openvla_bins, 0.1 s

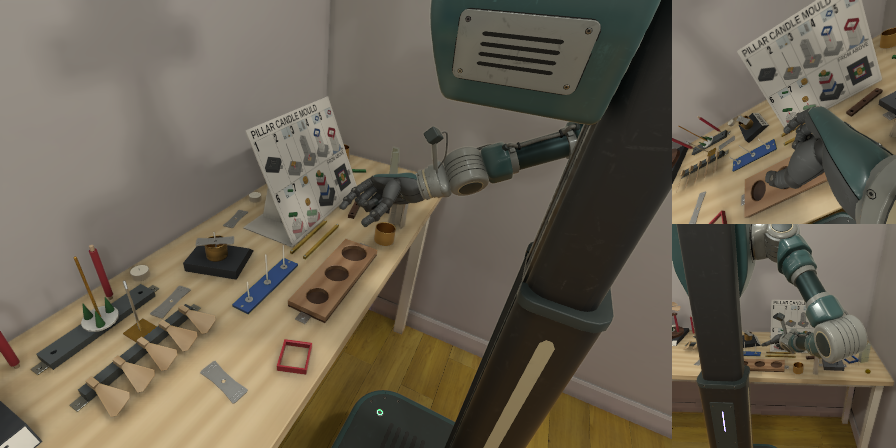R 40 -24 750, -75 65 -14, -49 -40 77, 46, tips 15 5 125, 15 88 125, 6 43 75, -10 40 66, -21 39 59. Base. Camera 530, 5 -83 -55

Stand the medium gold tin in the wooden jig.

135 128 139 132 142 128 123 128 128 128 128 128 128 128 128 128 128 128 128 128 128 128 128 128 128
